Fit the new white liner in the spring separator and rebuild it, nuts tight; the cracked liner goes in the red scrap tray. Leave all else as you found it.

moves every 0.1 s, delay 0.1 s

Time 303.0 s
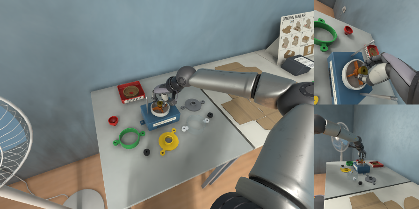C548 R504618358502600500421502561019t513524604i520556605m505555605r492536547e579555299 E478548

R499499499501550501500t501517494e482481505
R499499499501550500500
R499499499502552500500
R499499499501555500500
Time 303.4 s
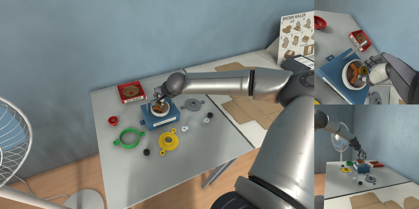C548 R504618358500600499465501593019t513524604i520556605m505555605r492536547e574548300 E478548

R499498499501562500500e454486517
R500498499501568500500
R500498499501572499500
R499498499501574499500e441502518
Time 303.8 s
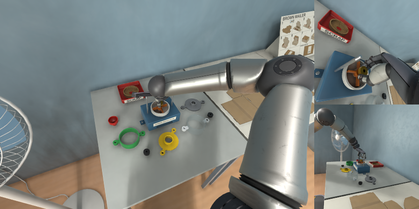C548 R504618358500600499529501596019t513523604i520555605m505555605r492536547e560543305 E478548

R499498499501575499500
R499498498501571499500
R499498498501552499500
hold
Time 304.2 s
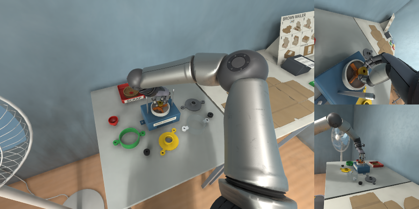C548 R505618358500600499590500544019t512522604i520555605m505554605r492536547e542544310 E478548

hold
R499498498500503500500
hold
hold
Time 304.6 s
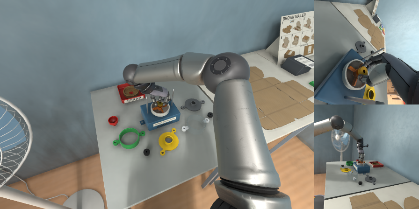C548 R504618358501600500598499520019t512523604i520555605m505554605r492536547e537546311 E478548

hold
R499498498500497500500t501509498i499495499m500496499e505501500
R500498499500490500500t500499500i500499500m500499500
R500499499500471501500t500498500i500501500m500501500
R500499499500451501500t500497500i500502500m500503500e534489492
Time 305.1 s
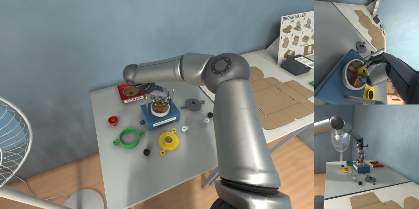C548 R504618358501600499597500525021t513521604i520556605m505555606r492536547e539546311 E478548

R499499499500436500500t499497500i500504500m500504500
R499499498500429500500t500496500i500505500m500506500r500499502e554493485
R499499498500428500500r500499504
R499499498500429500500r500499504
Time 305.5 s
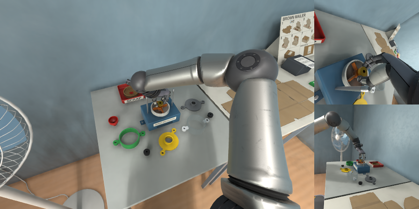C548 R505618358500600499559500581030t512517604i520560605m505560606r492536548e555543307 E478548

R499498498501436500500i500501500r500499505e555512482
R499498498501442500500r500499504
R499499498501448500500r500499504
R499499499500450500500
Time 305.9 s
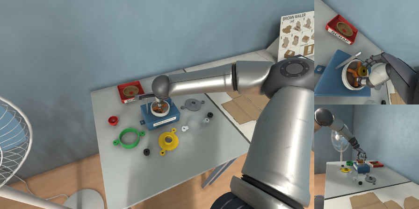C548 R504618358500600499500501600033t512516604i520561605m505562606r492535553e567545303 E478548

R500499499500451500500
R500499500500451500500e520517493
R500499500501451501500
R499499501501451501500
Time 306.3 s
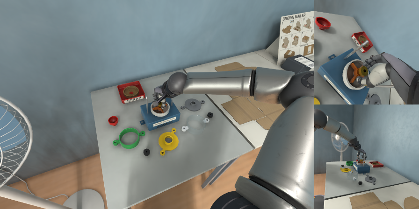C548 R504618357501600499447502585033t512516604i520562605m505562606r492534555e576550299 E478548

R499499501501451501500
R499499500501451500500
R499499499501449501500
R499498499500446501500
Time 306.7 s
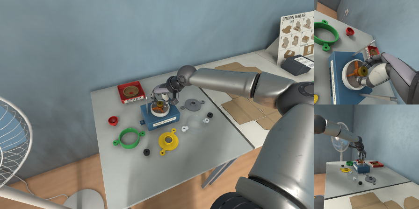C548 R504619358501600499411501546033t512516604i520562605m505562606r492534555e578557300 E478548

R499498499500439501500
R498498499500433501500e458515528
R498499499500428501500
R497499498500426502500
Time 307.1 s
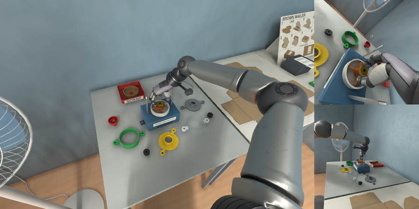C548 R505618358502600500401502484033t512516604i520562605m505562606r492534555e570561307 E478548

R498499498499425501500
R498499498499429501500
R499498498499448500500
hold
